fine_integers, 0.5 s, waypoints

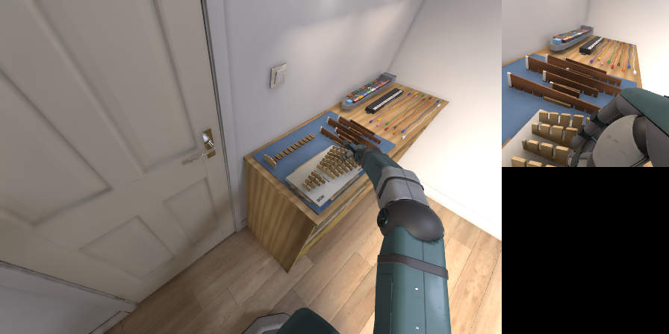R 739 465 903, 3 51 -86, 100 -3 2, 6, tips 15 35 124, 21 55 126, 4 57 126. Base. Head 52 49. Camera -11 235 1562, 41 52 -75, 78 -62 0
73854,46452,90305,-19487,-19081,-5611,578,1496,3538,12400,2115,5542,12575,440,5690,12566,0,0,0,8997,8487

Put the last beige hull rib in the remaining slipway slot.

66584,50465,92667,-18778,-18581,-6008,1338,1501,3266,12502,2115,6142,12576,440,6188,12566,-5,0,-8,8991,8490
